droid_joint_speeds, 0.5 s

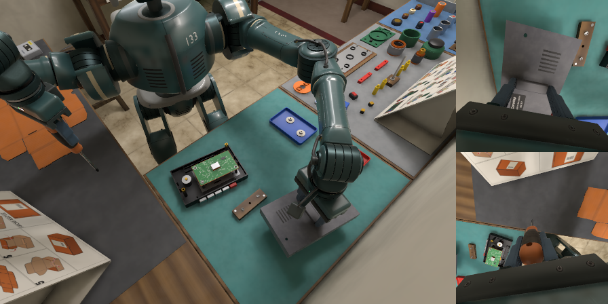R joints 156 69 -116 122 -53 109 105, 290 -296 251, 1 -1 -100, -77 -63 -1, 32. L joints 99 18 -95 50 -82 94 -54, 612 163 96, -1 0 -100, -100 -7 1, 63. Torso joints 264. Base. Camera 756 -77 676, -53 18 -83, 39 92 -5

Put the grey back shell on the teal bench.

[0.00, 0.00, 0.00, 0.00, 0.00, 0.00, 0.00, 1.00, -0.14, 0.01, -0.03, 0.03, -0.06, -0.15, 0.01, 0.51, 0.000, 0.000, 0.000, 0.000]
